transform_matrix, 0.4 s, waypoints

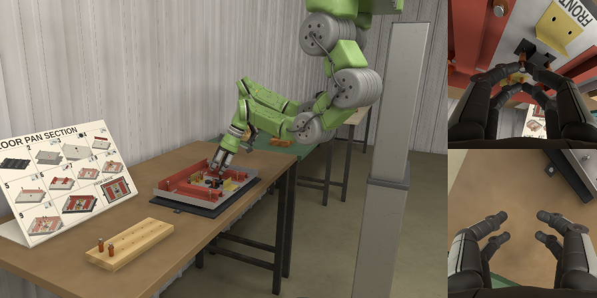R 493 -196 969, 0 0 -100, 72 69 0, 43, tips 19 -30 147, 18 30 147, -18 29 146, -18 -29 146. L 466 108 932, 37 20 -91, -50 86 -1, 5, tips 18 10 146, 18 -11 146, -18 -6 146, -18 6 146. Base. Camera -124 1178 1352, 45 -85 -27, -88 -47 2
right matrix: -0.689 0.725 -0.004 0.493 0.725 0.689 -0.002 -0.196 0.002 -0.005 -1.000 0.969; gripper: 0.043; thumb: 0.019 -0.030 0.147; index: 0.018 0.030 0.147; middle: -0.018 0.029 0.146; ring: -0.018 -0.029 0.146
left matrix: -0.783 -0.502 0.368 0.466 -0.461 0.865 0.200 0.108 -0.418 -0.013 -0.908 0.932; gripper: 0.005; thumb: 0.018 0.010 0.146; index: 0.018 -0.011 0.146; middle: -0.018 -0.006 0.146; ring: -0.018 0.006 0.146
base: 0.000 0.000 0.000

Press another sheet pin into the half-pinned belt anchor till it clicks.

right matrix: -0.689 0.725 -0.005 0.494 0.725 0.689 -0.003 -0.197 0.001 -0.005 -1.000 0.969; thumb: 0.019 -0.029 0.147; ring: -0.018 -0.028 0.146
left matrix: -0.783 -0.502 0.368 0.466 -0.461 0.865 0.199 0.107 -0.418 -0.013 -0.908 0.928; gripper: 0.000; thumb: 0.018 0.007 0.145; index: 0.018 -0.006 0.144; middle: -0.018 -0.001 0.144; ring: -0.018 0.001 0.144
